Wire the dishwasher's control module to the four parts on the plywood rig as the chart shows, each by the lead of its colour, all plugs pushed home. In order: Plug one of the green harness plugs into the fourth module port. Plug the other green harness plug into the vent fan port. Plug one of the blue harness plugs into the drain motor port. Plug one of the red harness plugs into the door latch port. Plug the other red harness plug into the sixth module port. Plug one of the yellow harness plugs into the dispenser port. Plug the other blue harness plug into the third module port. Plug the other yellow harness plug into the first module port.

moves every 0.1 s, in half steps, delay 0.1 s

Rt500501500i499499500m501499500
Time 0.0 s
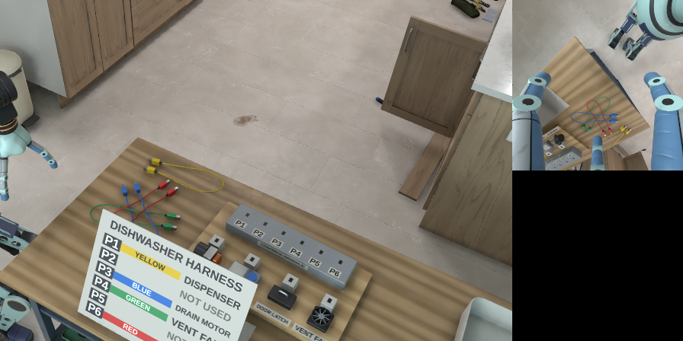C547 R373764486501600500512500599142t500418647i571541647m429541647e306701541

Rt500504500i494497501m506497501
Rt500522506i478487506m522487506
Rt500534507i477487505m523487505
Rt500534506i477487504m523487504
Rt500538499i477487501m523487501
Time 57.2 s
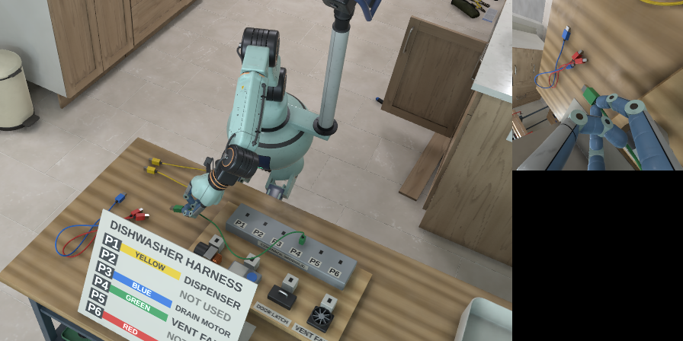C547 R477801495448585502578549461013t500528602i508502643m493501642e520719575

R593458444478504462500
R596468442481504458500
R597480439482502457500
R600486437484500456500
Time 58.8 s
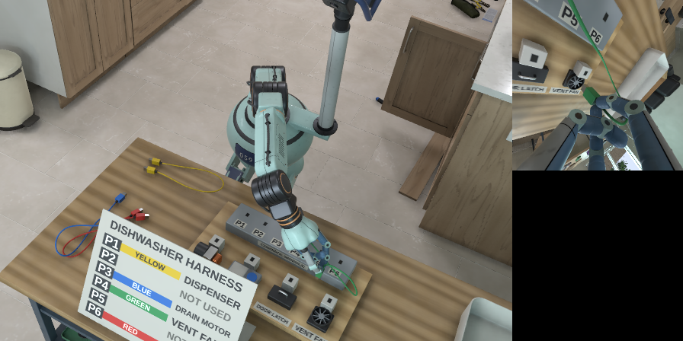C547 R566789442558575468566434465013t500528601i508502643m493501642e529749549

R524564482503498493500
R509554492
R501530497502500499500
hold
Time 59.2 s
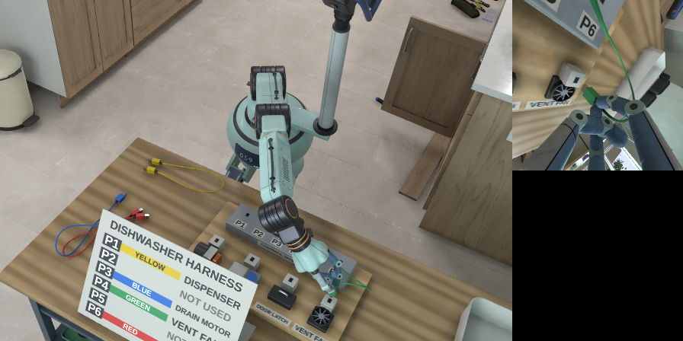C547 R573801438563572470563430466013t500528602i508502643m493501642e532760543

hold
hold
hold
hold
hold
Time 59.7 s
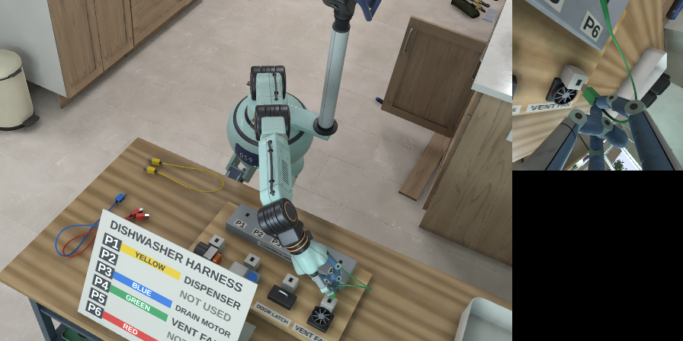C547 R573802438563572470563430466013t500528602i508502643m493501642e532761543

hold
hold
hold
hold
hold
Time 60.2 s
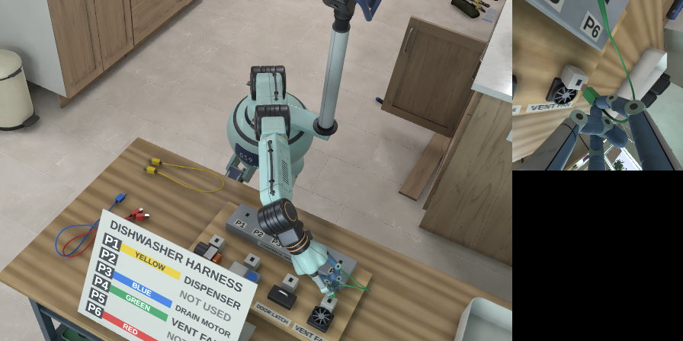C547 R573802438563572470563430466013t500528602i508502643m493501642e532761543

R500502500499506498500
R501504502497512499500
R502504503497516499500
R502504503497516499500
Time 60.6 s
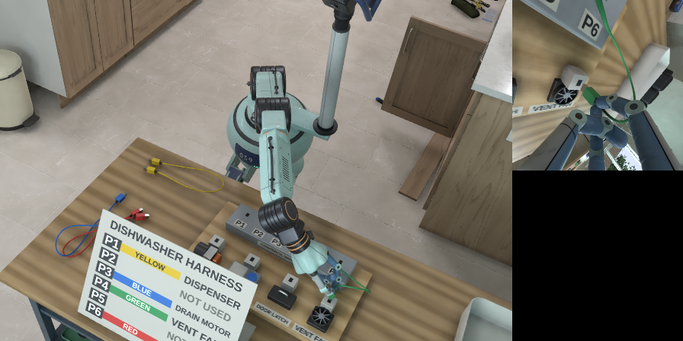C547 R573803438562571466560429463013t500528602i508502643m493501642e532756545

R499504503498514501500
R499504503498514501500
R499506503497516499500
R499504503497514499500
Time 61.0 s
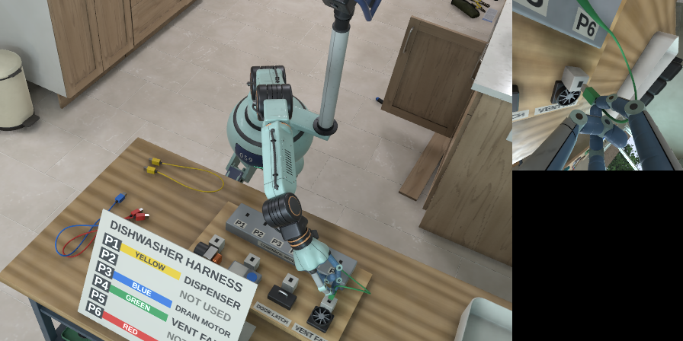C547 R573804438558570458556429458013t500528602i507502643m493501642e532747549

R499506503500508500500
R500508500
R500510500
R500510500
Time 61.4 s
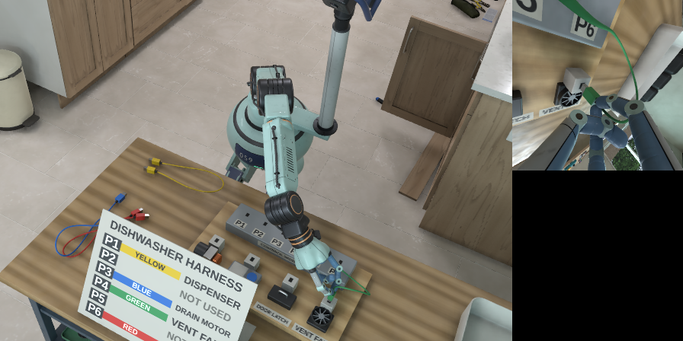C547 R573805438556570455553428455013t500528602i507502643m493501642e532744551

R500510500
R500510500
R500510500
R500510500
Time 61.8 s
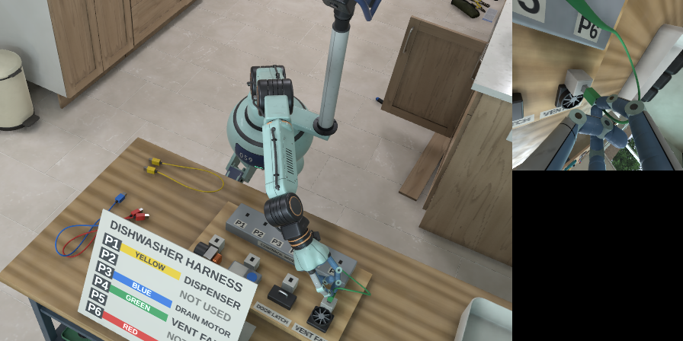C547 R573806438556570455553428455013t500528602i507503643m493503642e532744551

hold
hold
R500506500
hold
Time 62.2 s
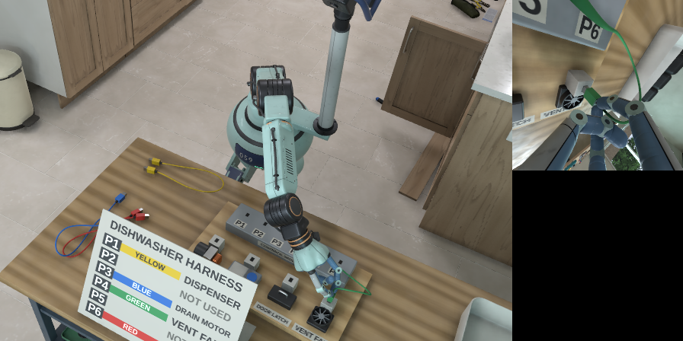C547 R573807438556569455553428455013t500528602i507503643m493503643e532744551

hold
hold
R499508503
R496512505
R496518505
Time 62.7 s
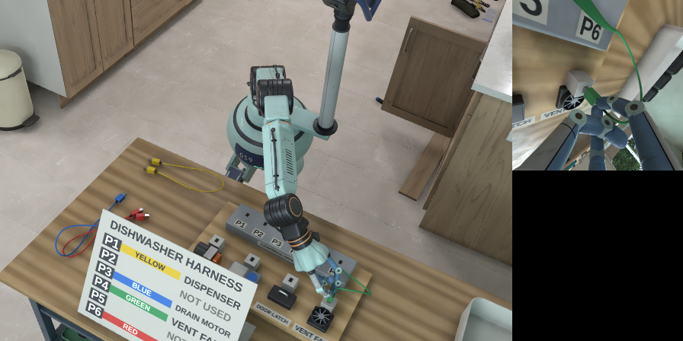C547 R573807439556569455553428455013t500528602i507503643m493503643e532744551

R497522502t500500501
R497526502i491495495m509495495
R497532502t500500499
R498532501i491493494
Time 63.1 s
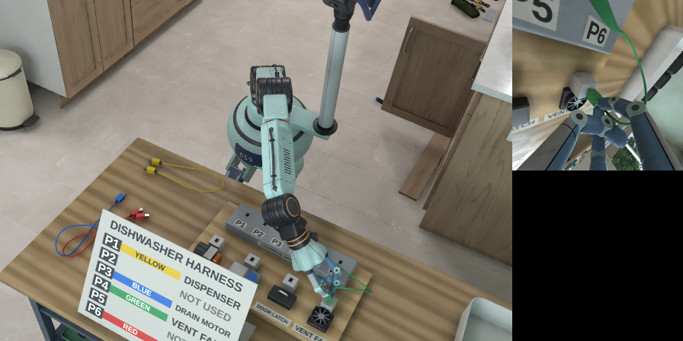C547 R572809440556569454553428456015t500528602i507506643m493506643e531744552

R499534503i491493495m508494495
R500534500
R502530499504500502500
R507516496
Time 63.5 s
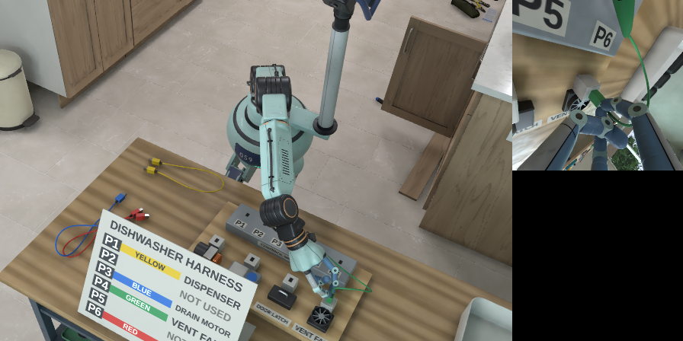C547 R571810440556568453552427456020t500528601i507511644m493511644e531743552

R509502492
R509496492
R506494494t500500502i491494495m508494495
R502496499i492498496m508498496
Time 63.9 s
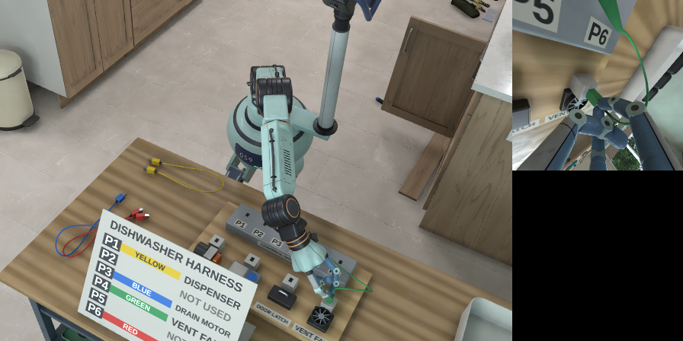C547 R572809439556569454553428455014t500528601i506505643m492505643e531744552

Rt500499500m508501496
R500498500t500500498
hold
hold
Rt500500501i509505501m491505501
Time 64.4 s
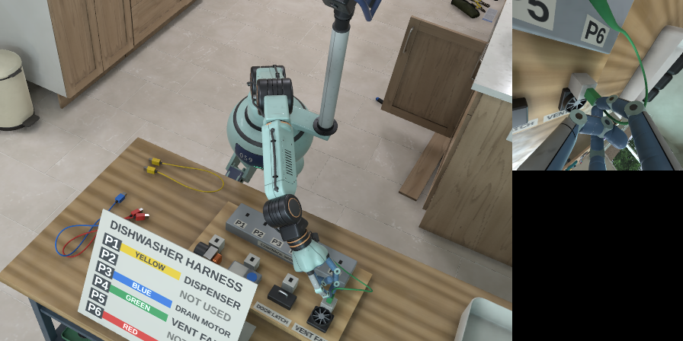C547 R572809439556570455553428455013t500528601i506503643m492503643e532744551

Ri509505499m491505499
Rt500500502i509505499m491505499
Ri508505501m492505501
Ri503502503m498502503
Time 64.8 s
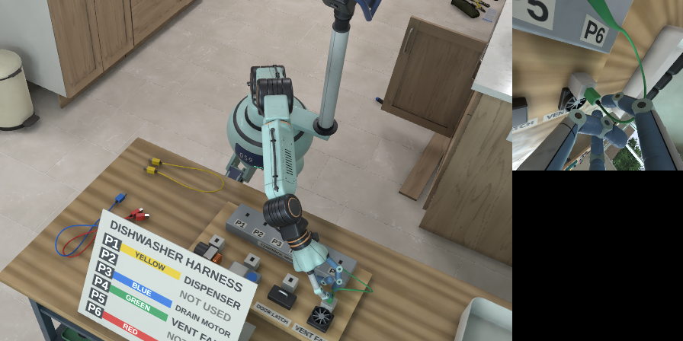C547 R572809439556570455553428455025t500528602i514508642m484508642e532744551

Ri500501504m501500504
Rt500500499i498499503
Rt500500498
Rm502499501
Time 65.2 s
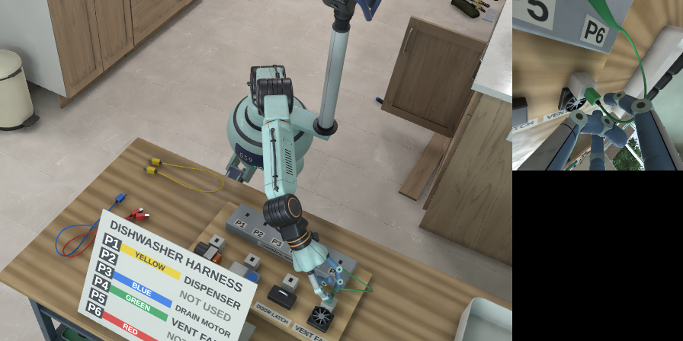C547 R572809439556570455553428455028t500528602i516509646m484509646e532744551

hold
Rt500500501
hold
R497496502
R481468514498502501500t500500501
R464434530498504501500
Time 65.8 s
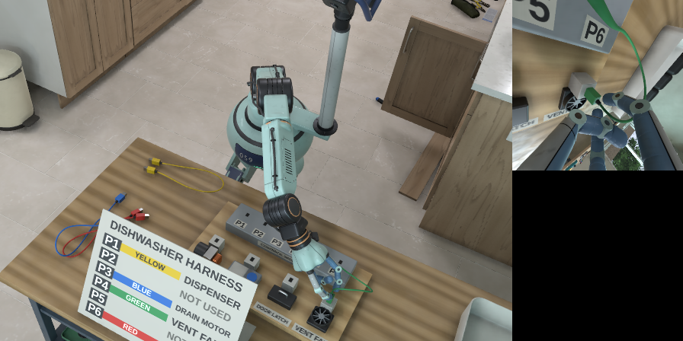C547 R572808440555570455553428455026t500528602i515509647m485508647e532743552

R455404540498502504500
R456388542498496508500
R457380541499490517500
R457382541503488524500
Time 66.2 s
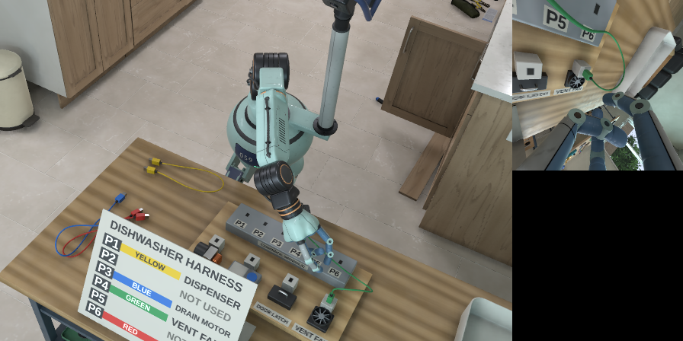C547 R562787448553571453556430457026t500528602i515509647m485508647e528730562

R446392553511490529500
R433414563519494533500
R424440574525502536500
R416464581533508538500
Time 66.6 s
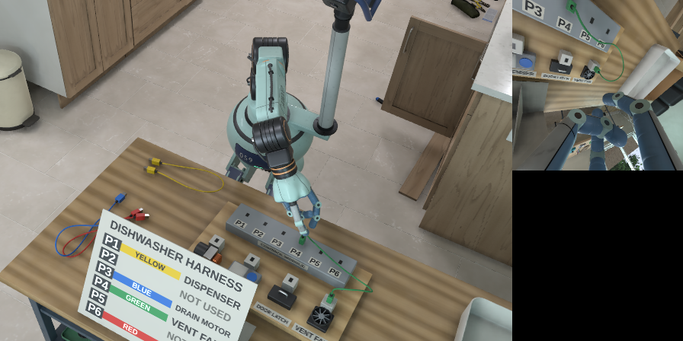C547 R549766460538585463572448455026t500528603i515509647m485508647e527723569

R412482586538512538500
R412492586540516537500
R414498585537520533500
R416500581534520528500
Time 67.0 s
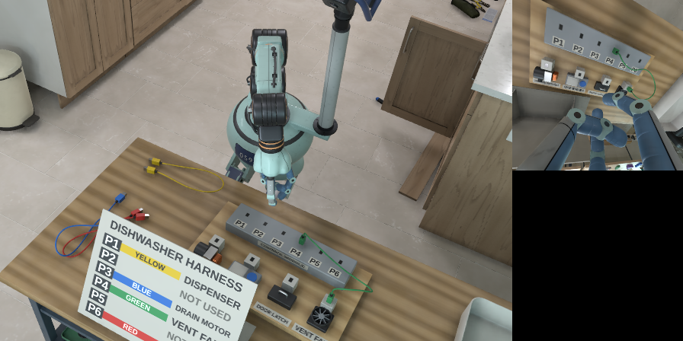C547 R530763479512598484576481438026t500528602i515509647m485508647e526719574

R424500571526518519500
R439500557517514508500
R465502534
R489502512
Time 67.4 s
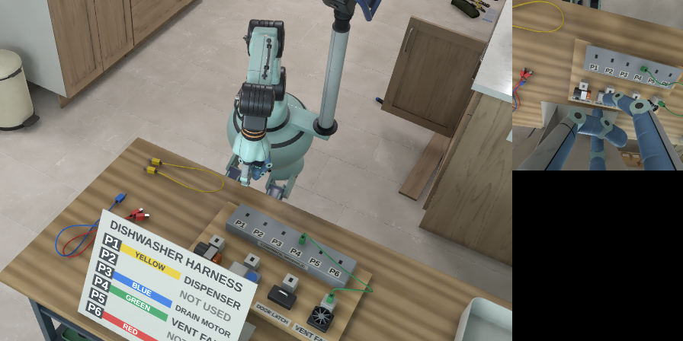C547 R515763494501600499569499428026t500528603i515509647m485508647e523716579

hold
hold
R500500500
B500497500
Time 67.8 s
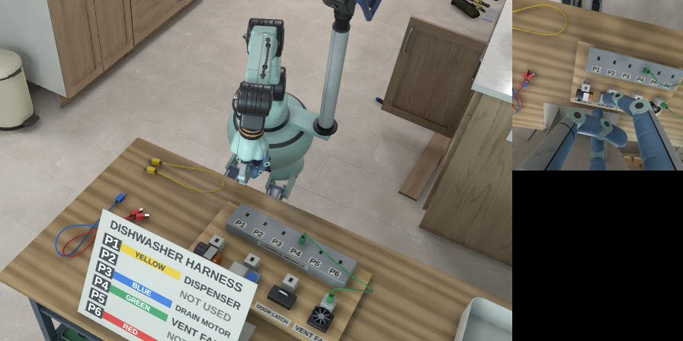C547 R515763495500600499569499428026t500528603i515509647m485508647e523715580

B501491500
B501484499
B501478499
B502473499
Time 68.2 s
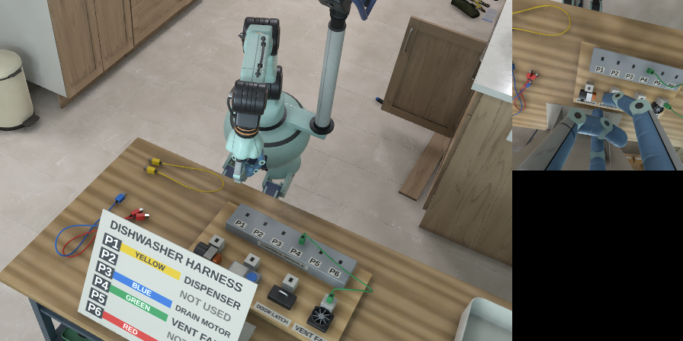C547 R510763496500600500569500428026t500528602i515509647m485508647e520716581

B502470499
B502467499
B502465498
B503465498
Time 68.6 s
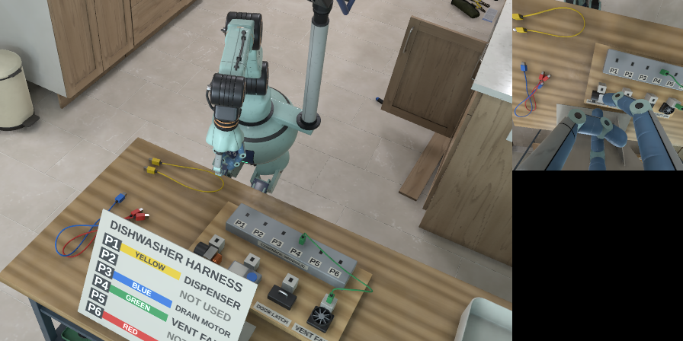C547 R498763502500600500569500428026t500528603i515509647m485508647e508716586

B503466499
B502469499
B502473499
B501478499
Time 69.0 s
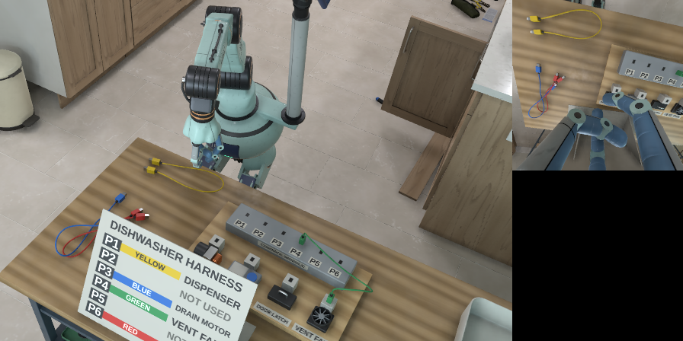C547 R483763507500600500569499427026t500528602i515509647m485508647e494716592

B501483499
B501488499
hold
hold
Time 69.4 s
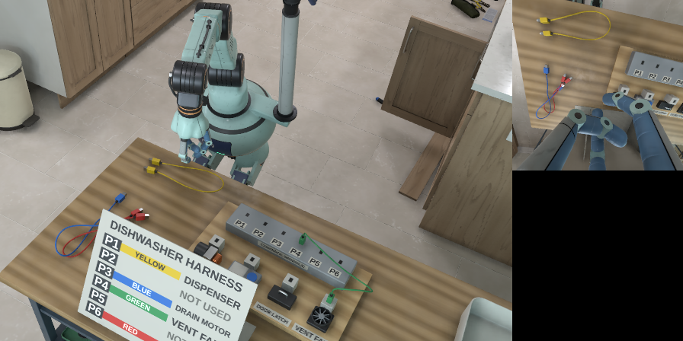C547 R477763510500600499568499427026t500528603i515509647m485508647e486716595

hold
hold
hold
hold
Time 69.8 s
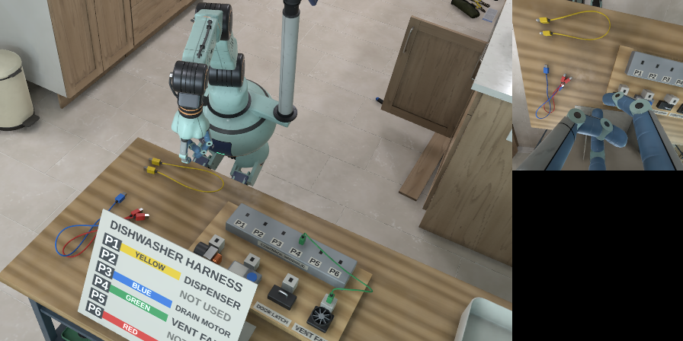C547 R477763510500600500568500427026t500528602i515509647m485508647e486716595

hold
hold
R464500506501514502500
R425500512501528502500
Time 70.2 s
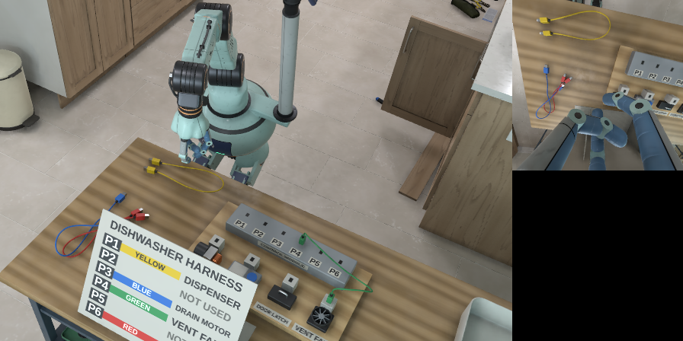C547 R476763510500600500568500426026t500528602i515509647m485508647e486716595

R398500514501540502500
R387500516502550503500
R383502517502556503500
R383508517504560502500
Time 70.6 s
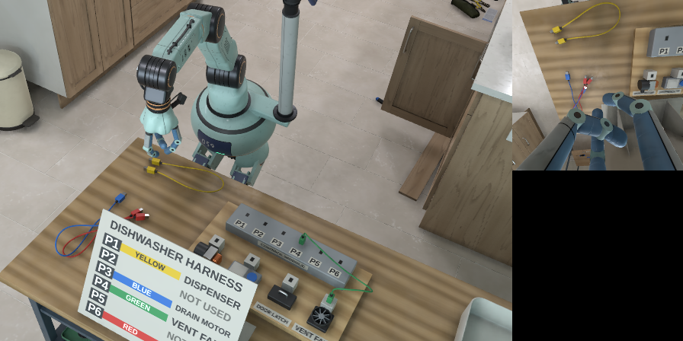C547 R454763513499600501540501408026t500528603i515509647m485508647e480717595

R389528515508560502500
R398552514513558501500
R421578510518554498500
R439600508520550494500
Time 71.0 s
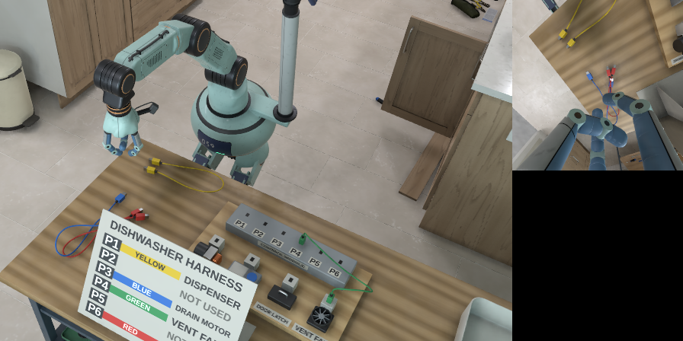C547 R431771517501600509497509400026t500528602i515509647m485508647e469724589

R457612503524544492500
R469618503525540494500
R478624502526536496500
R482620502523530495500
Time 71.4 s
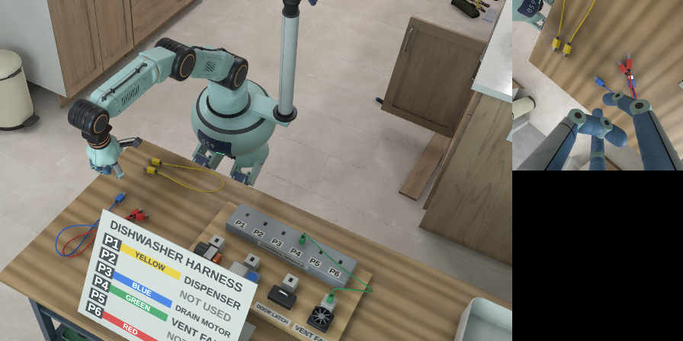C547 R422796518512596524466527410026t500528603i515509647m485508647e459739580

R485612502518522496500
R489596502516512495500
R497574502511506495500
R500556500507502496500
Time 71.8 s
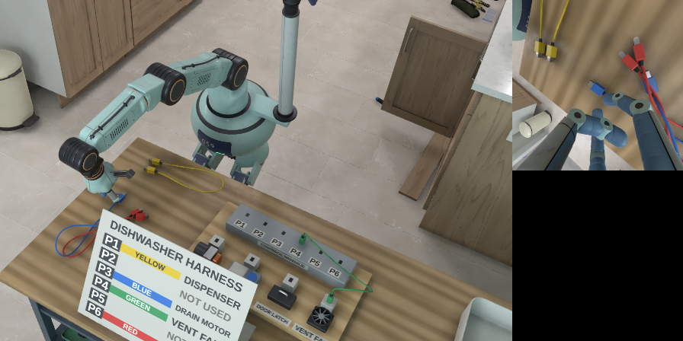C547 R420818519520592535455540420026t500528602i515509647m485508647e453756572

R501528502
hold
R500500500
hold
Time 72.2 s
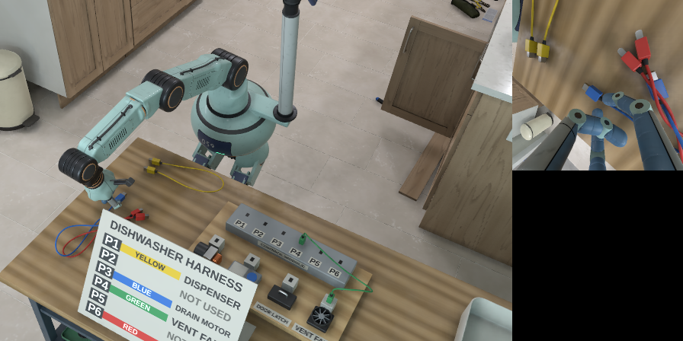C547 R420823520521591537455542421026t500528603i515509647m485508647e452761571

hold
hold
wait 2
R500510504500502500500
R504520510498504501500
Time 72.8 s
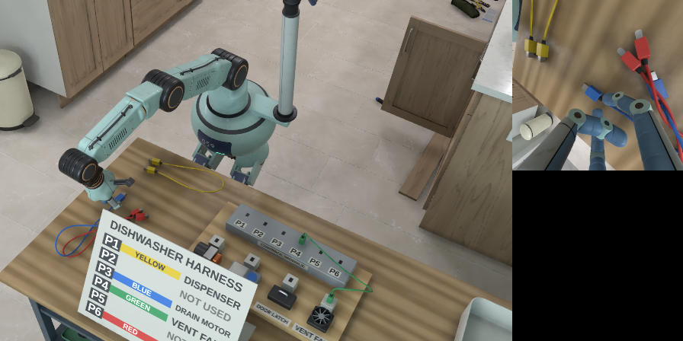C547 R420824519521591537455542421026t500528603i515509647m485508647e452761571

R503518508
R502514503
R500512500
R500508500
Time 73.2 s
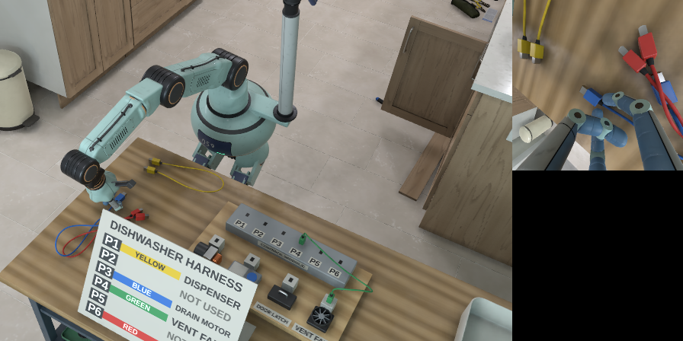C547 R420827521521591536454542422026t500528602i515509647m485508647e452758572

hold
Rm500501500
hold
Ri500501501m499502500
Ri491496499m509496499
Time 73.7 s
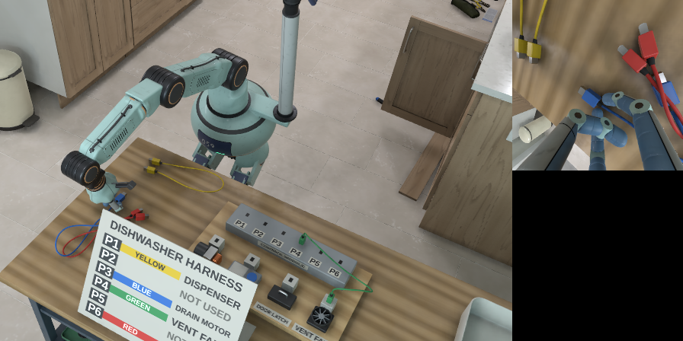C547 R420828521521591536454541422025t500528602i515508646m485508646e452758572

Ri482490490m518490490
hold
Ri488494492m512494492
Ri490499494m509500495
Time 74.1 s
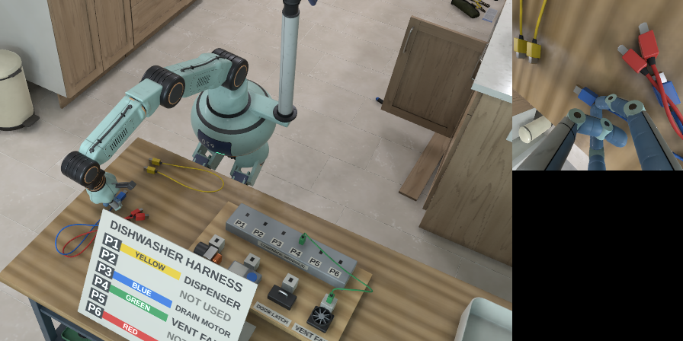C547 R420828521521591536454541422012t500528603i507500643m493501642e452758572

Rm509502496
hold
hold
Rt500500499
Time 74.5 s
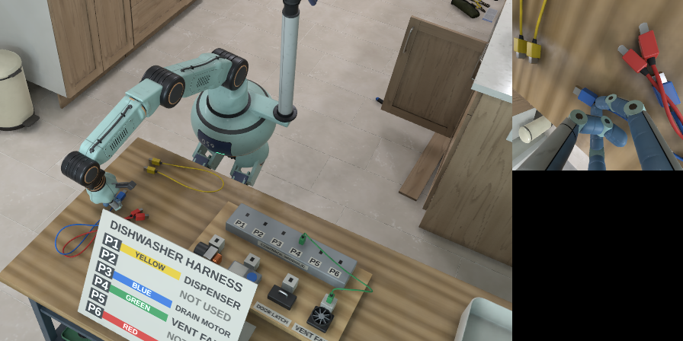C547 R420828521521591536454541422012t500528603i507501643m493502643e452758572

hold
hold
R500488500
R500474500498500501500
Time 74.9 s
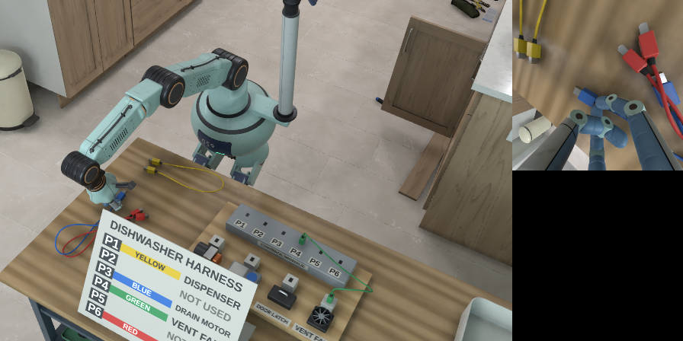C547 R420828521521591536454542422012t500528602i507502643m493502643e452758572

R504450507497496502500
R511424517493492500500
R517396523487482499500
R520380528483474499500
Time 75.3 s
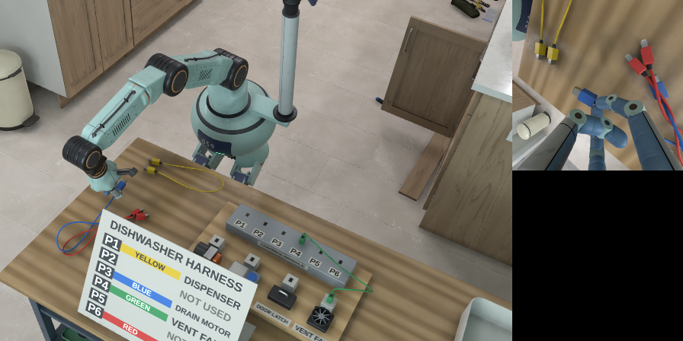C547 R422815523519593532457538418012t500528602i506502643m493502643e454750575

R522372531480466498500
R524366534478460499500
R522370538477454500500
R518372540475448502500
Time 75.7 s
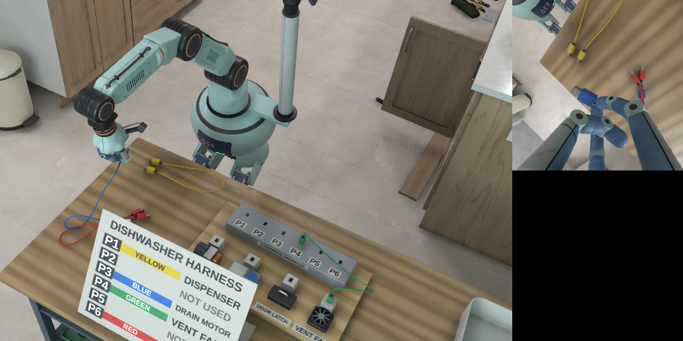C547 R426787530512597521482523404012t500528602i506502643m494502643e463728588

R514372541473442505500
R510374539471440511500
R503378536475442516500t500500501
R499424522484462512500
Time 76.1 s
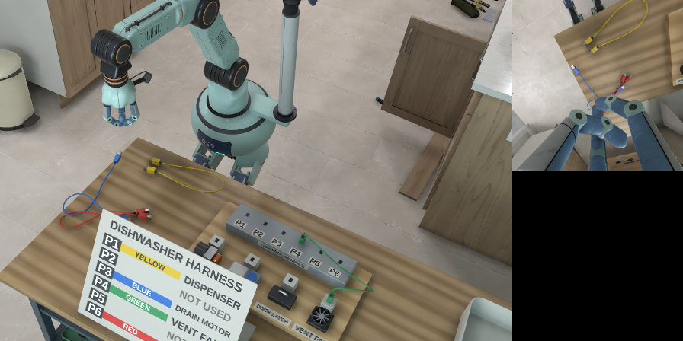C547 R429760538500600503524503403011t500528602i505501642m494503642e473712606

R499474506
hold
hold
Rt500500499
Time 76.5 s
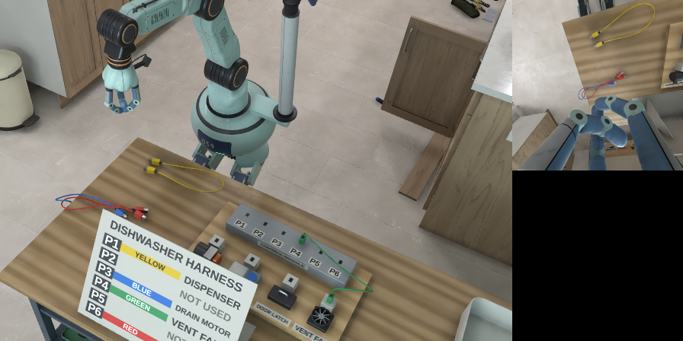C547 R429753539496600498535500406011t500528603i505501642m494503642e477708612

Rt500500498
Rt500500499
hold
hold
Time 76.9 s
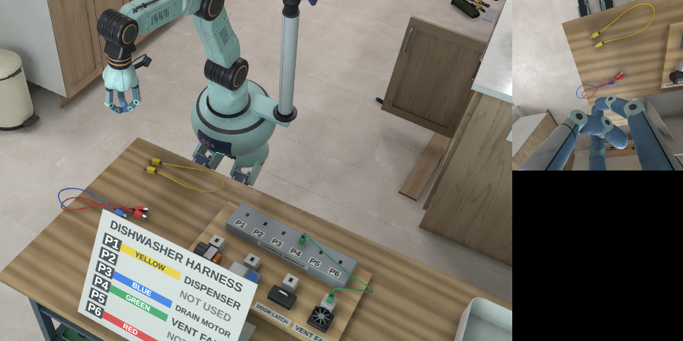C547 R429753539496600498535500406011t500528601i505501642m494503642e477708612

Rt500500501
hold
hold
hold
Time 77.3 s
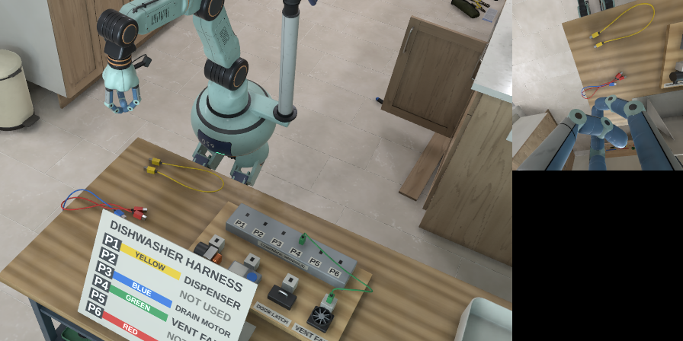C547 R429753539496600498535500406011t500528602i505501642m494503642e477708612

hold
Rt500500499
hold
hold
